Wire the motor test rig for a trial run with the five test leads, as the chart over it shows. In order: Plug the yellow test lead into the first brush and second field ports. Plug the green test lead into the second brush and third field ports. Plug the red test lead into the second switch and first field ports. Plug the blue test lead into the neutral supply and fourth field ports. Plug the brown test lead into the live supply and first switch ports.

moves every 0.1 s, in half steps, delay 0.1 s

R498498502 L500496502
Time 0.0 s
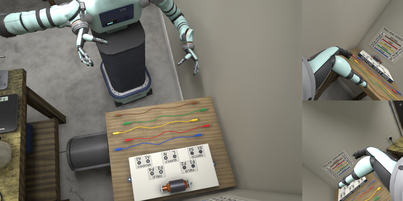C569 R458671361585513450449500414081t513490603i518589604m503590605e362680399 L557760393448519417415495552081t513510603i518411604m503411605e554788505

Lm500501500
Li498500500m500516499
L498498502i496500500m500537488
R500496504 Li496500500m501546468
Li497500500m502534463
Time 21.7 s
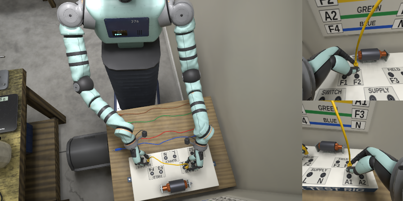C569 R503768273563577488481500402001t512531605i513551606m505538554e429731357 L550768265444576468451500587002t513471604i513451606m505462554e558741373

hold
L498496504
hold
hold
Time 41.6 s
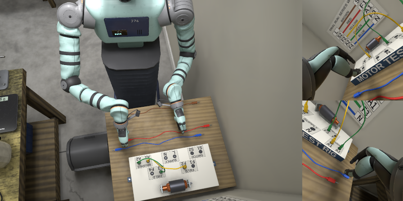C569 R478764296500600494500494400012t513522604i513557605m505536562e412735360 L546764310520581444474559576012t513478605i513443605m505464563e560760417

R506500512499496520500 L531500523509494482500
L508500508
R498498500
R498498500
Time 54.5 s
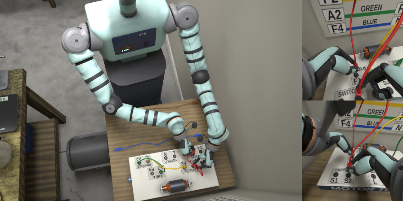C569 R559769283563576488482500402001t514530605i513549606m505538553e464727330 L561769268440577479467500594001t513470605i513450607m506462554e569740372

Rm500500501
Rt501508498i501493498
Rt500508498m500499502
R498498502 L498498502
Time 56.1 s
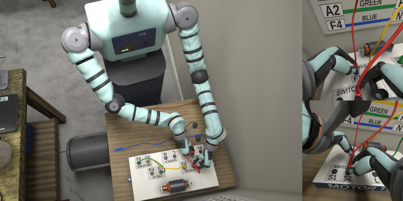C569 R559774283559579485482495402001t513529605i513549606m505537555e467725331 L561773268442578476467504594001t513470605i514450606m506462555e568742373

R498502502t501519492i503481492m500501499e506492498 L498502502t502480492i503520492m500500499
R498506502t502521491i504479491e508488496 L498506502t502477490i504524489
R496510500t502524489i502476488e508492498 L498510502t503473487i505527486
R496514500t503526487i503471484m500500499e508496500 L498514500t504470484i507530483m500500499
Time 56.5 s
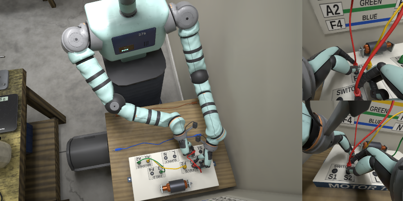C569 R559774283559579485482495402000t513531604i516549606m505538554e467724331 L561774268442578476467504594000t513469604i513451606m506462554e568742373

R498514500t504529485i507468482e508496502 L498514500t505467481i507533480
R496514500500500502500t504532482i508466478e508496502 L500514502t505464478i507536477
R496518502t504535479i509463475e508498502 L500518502t505463477i509537475
R496522502e508500504 L500522502t504464477
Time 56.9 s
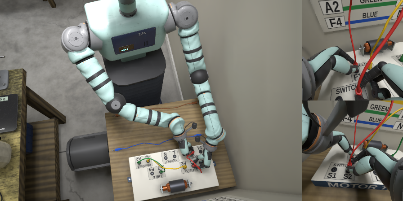C569 R559776283559579485482495402000t515531604i513548606m505538553e468723330 L561776268442578476467504594000t514468604i513451606m506462553e567741372

R496524500e508500504 L500524502t503464478
hold
hold
hold
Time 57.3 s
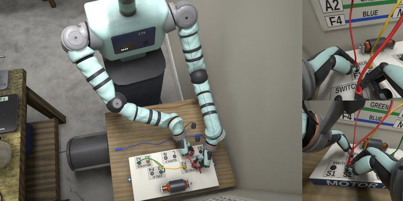C569 R558778283559579484482494402000t519532604i513548606m505538553e469722330 L561777268442577475467505594000t515468604i513451606m506462553e567741372

R498504500t499519492i504479491 L500508502t501480491i504522490
R498500500t499500500i500499500e500492494 L500500502t500499500i500501500
R500498500502494506500t500499500i500501500 L498498502t500501500i500499500
R500494500504490512500t500499500i500502500 L500494502t500501500i500499500
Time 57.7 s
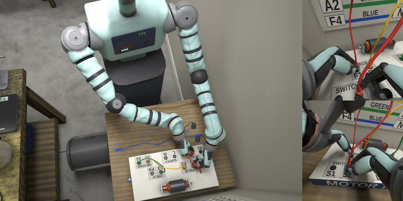C569 R558778283558580485482494402001t520530604i513549606m505538553e469721330 L561777268442578476467504594001t516470605i513450606m506462553e567742372

R502486500503484516500t500499499 L506484506t500501499i500499499
R502480500503482518500t500498499i500502499 L512474508498500500500t500502499i500498499
R500478502503480520500t500497499i500504499 L516470511t498507499i499492499m500501503
R500480502503480520500 L516470513t498507500i500494500m500502504
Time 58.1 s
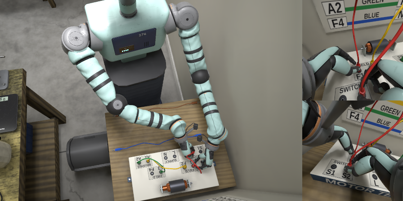C569 R559776283549587494495496400004t520528603i513551605m505538553e470717328 L564774268442578476467504594005t516472604i513448605m506462553e569742373

R502480502501480520500t500499500 L516472513i500497500m500501506
R502480500501480520500t497500501i499500500m500499504e522470501 L516472511t499502501m500500505
R502482500503482518500t495500501m500500504e524470503 L514474508498500502500t499500500m500499505
R502484500503486516500t495499501m500500504 L512478508m500500502
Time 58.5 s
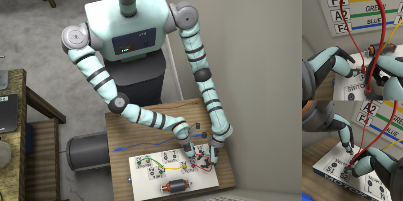C569 R560773283535594502511498401007t518526604i513554605m505537555e473711327 L568768271442578476467504594013t514479605i513443605m506464560e572742375

R498488502502492510500t496499500i500499500m500500502 L506486506m499500502
R496494502m500500502
Rm500500502 Lm500500501
hold
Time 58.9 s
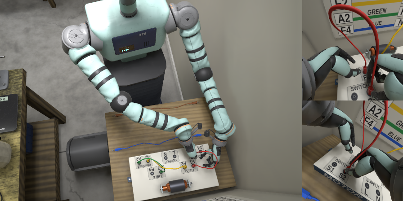C569 R560772283529596505516500401008t514525604i513554605m506537558e475708327 L569766271441577475467505594012t513478604i513443605m505464562e573742376

Rm500500502
hold
R496496504m500500502
hold
Rm500500502
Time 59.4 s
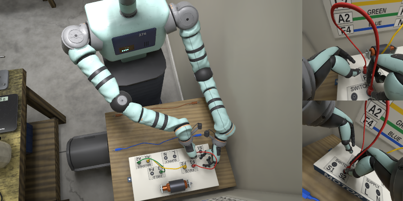C569 R560772283529596505516500401008t513525604i513554605m506537561e475708327 L569767271441577475467505594012t513478604i513443605m505464562e573742376

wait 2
Rt499503500i500496500
hold
Rt500503500i501496500
Rt500503500i501496500
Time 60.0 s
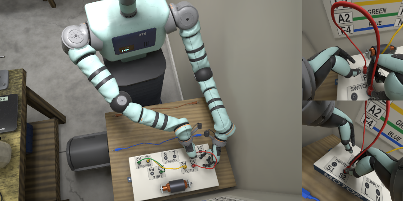C569 R560772283529596505516500401005t513527604i513551605m506537562e475708327 L569767271441577475467505594012t513478604i513443605m505464562e573742376

Rt500503500i501496500
Rt500503500i500495500
Rt500503501i500501500
Rt500503501
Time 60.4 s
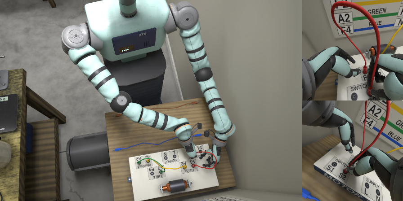C569 R560772283529596505516500401000t513530604i514547606m506537563e475708327 L569767271441577475467505594012t513478604i513443605m505464562e573742376

Rt500504500
Rt500506500
R496498502i500499500
Rt500506498i500494499m500500499
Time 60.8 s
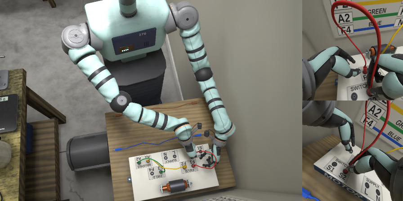C569 R560772283529596505516500401000t513533605i514549606m506537563e475708327 L569767271441577475467505594012t513478604i513443605m505464562e573742376

Rt501509496i501490497m500500497
Rt501510496i502489497
Rm500500497
Ri501490497m500500497
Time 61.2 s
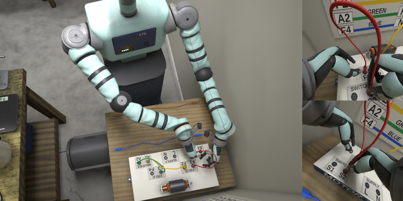C569 R560772283529596505516500401000t513534605i514548606m506537560e475708327 L569767271441577475467505594012t513478604i513443605m505464562e573742376

Rt500509497i500492497
Rt500508498i500493498m500500497
R496498502t501509497
R496500502t501508498
R496504502t501510497i502491497m500500499
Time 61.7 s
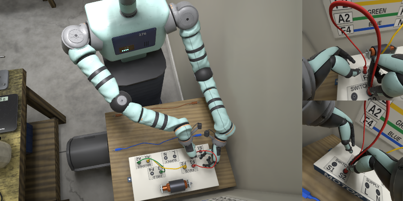C569 R560772283529596505516500401000t512534605i513548606m506537556e475708327 L569767271441577475467505594012t513478604i513443605m505464562e573742376

R496512502t501511496i502490496m500500499
R494518502t501512496i502489496m500501498
R494522502t501513495i502488495
R494522502t501514495i502486495
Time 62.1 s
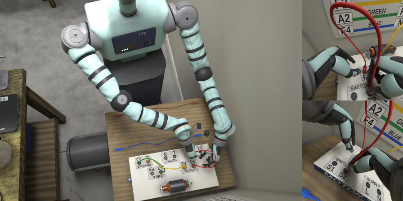C569 R560773283529595504516500401000t514534605i514548606m506538554e475709328 L569766272441577475467505594012t513478604i513443605m505464562e573742376

Rt500515495m500500499
hold
hold
hold
R496508500t499512495i501488495
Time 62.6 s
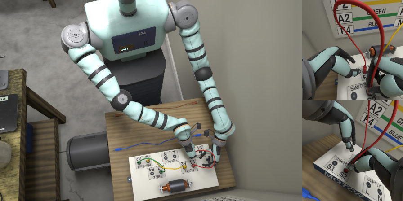C569 R560773283530595504516499401000t515535605i515547606m506538553e476710329 L569766272441577475467505594012t513478604i513443605m505464562e573741376

R496502500t498502498i500496498m500499504
R496498502t497491499i498505499m500498507 L498496498
R494492502t497488499i498510500m500500505 L498492500
R484474501t498488499i498510500m499500505 L502486504500500496500
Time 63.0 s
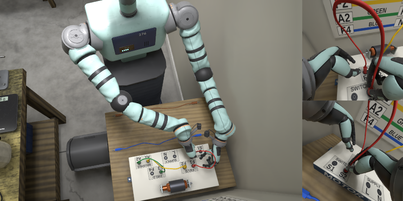C569 R560773283529596505516500401000t514530604i515549605m506536558e475710328 L569767271441577475467505594012t513478604i513443605m505464562e573742376

R478454503t499493500i498506500m499500504 L504480508500500494500
R484464505t500498500i499502500 L502484506
R492486504m500500501
Ri500499500 L498496502
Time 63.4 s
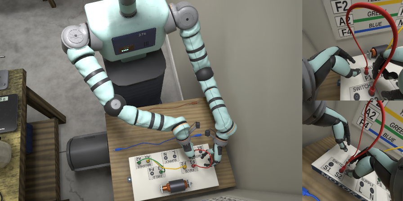C569 R557767283529596505516500401013t513521604i513557605m505536562e470707323 L570764272443579476467505594012t513478604i513443605m505464562e574741376

Ri500499500
hold
hold
hold
Le492500494
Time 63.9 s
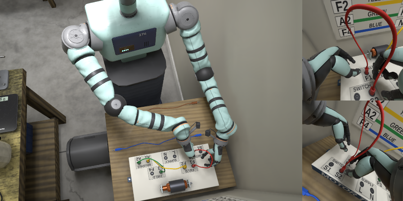C569 R557767283529596505516500401012t513522604i513557605m505536562e470707323 L571764272443579476467505594012t513478604i513443605m505464562e574741376

L498496502e478504489
Le470504487
hold
hold
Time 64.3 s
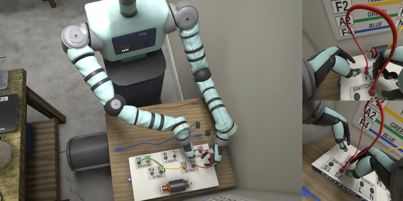C569 R557767283529596505516500401012t513522604i513557605m505536562e470707323 L571764272443578476467505594012t513478604i513443605m505464562e570742375

hold
R494492502500500502500 L500494502502500498500
R470466505498498504500 L508478506502500494500
R440442508498498508500e438464452 L514464510502502488500
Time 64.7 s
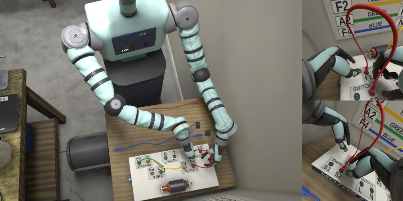C569 R557767283528596505516500401012t513522604i513557605m505536562e470706323 L571764272443579476467505594012t513478604i513443605m505464562e570742375

R418444511498498514500 L511460516505502482500
R411460515497498516500 L507462520507502480500
R442476512500500512500 L503476516504502488500
R480490507500500506500 L502490508502500496500
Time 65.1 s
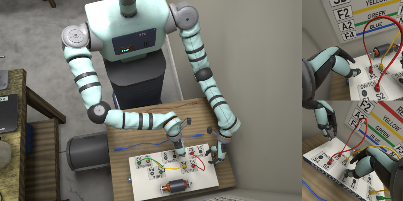C569 R541757285520598502518499402012t513522604i513557605m505536562e454699313 L574757275453586479469506595012t513478604i513443605m505464562e573741375

R498496502
hold
hold
hold
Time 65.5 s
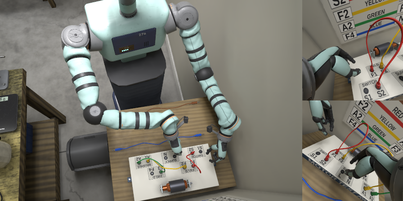C569 R539756285518598502518499402012t513522604i513557605m505536562e453698312 L575756276455587480469505595012t513478604i513443605m505464562e574741375

hold
L496496502e486502492
Le466506485
Le455506480
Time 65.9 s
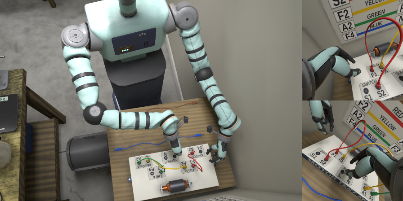C569 R538756285518598502518499402012t513522604i513557605m505536562e453698312 L575756276454587480469505595012t513478604i513443605m505464562e573741375

L496496500e451502478
Le461500481
hold
hold
